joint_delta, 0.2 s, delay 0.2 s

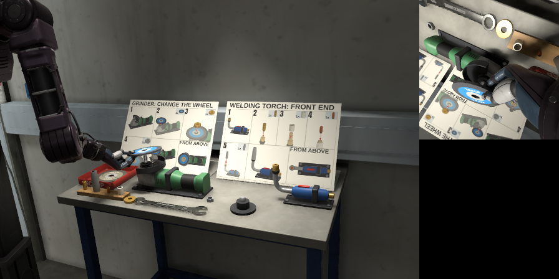R joints -16 12 -17 97 -53 -60 -94, 373 -282 135, 71 -70 9, 6 -6 -100, 0, tips 12 32 104, 20 43 106, 6 46 104, -8 36 47, -18 35 42. Torso joints 939. Base. Camera -854 -672 550, 95 9 -29, 7 -99 -7

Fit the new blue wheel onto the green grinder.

R496500508460474577614500t507538476i493480489m498486491r500500500l500500500 B500500500
